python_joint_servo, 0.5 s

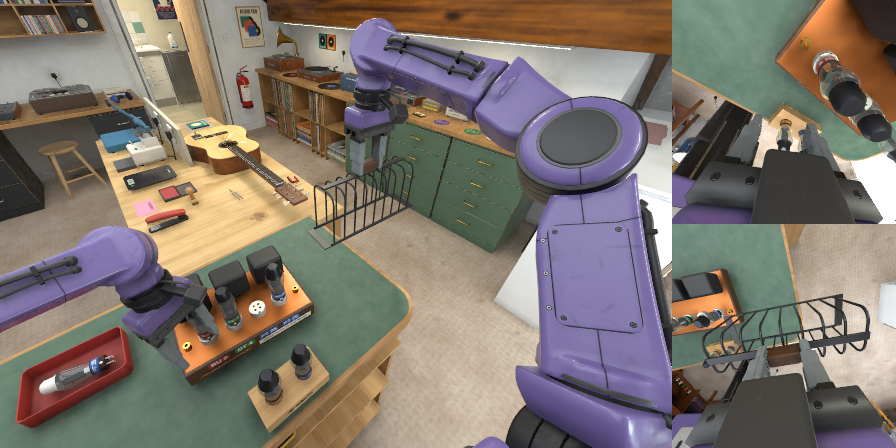R joints 141 28 34 57 -2 -118 40, 585 -333 372, 0 -1 -100, 17 -99 0, 44. L joints 112 35 69 100 -29 -94 125, 455 84 172, -21 -17 -96, 64 -77 -1, 59. Torso joints 781. Base. Camera 128 -38 647, 70 -34 -63, -43 -90 0
right.servo_j([2.455, 0.488, 0.599, 0.997, -0.028, -2.066, 0.691])
right.gripper.move(0.044)
left.servo_j([1.960, 0.617, 1.212, 1.744, -0.514, -1.634, 2.174])
left.gripper.move(0.059)
torso.move(0.781)
base.move(0.000, 0.000, 0.000)

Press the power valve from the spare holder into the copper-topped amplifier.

right.servo_j([2.457, 0.488, 0.599, 0.999, -0.027, -2.067, 0.692])
right.gripper.move(0.033)
left.servo_j([1.975, 0.216, 1.301, 1.742, -0.667, -1.595, 2.150])
left.gripper.move(0.062)
